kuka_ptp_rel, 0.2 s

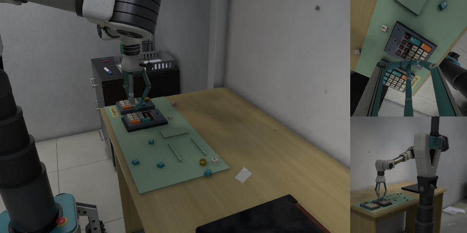R joints 78 26 -107 117 68 -76 -85, 443 2 58, 0 0 -100, -100 1 0, 0, tips 0 -6 200, 5 3 201, -6 3 201. Torso joints 401. Base. Camera 222 -960 528, 32 82 -47, 93 -37 -2

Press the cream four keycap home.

PTP_REL {A1 -0.35, A2 1.00, A3 -0.23, A4 -0.42, A5 -0.39, A6 0.66, A7 -0.70}
SET_thumb({thumb_x 0.0, thumb_y 2.2, thumb_z -1.4})
SET_index({index_x -4.9, index_y -2.6, index_z -2.0})
SET_middle({middle_x 4.2, middle_y -1.7, middle_z -2.2})
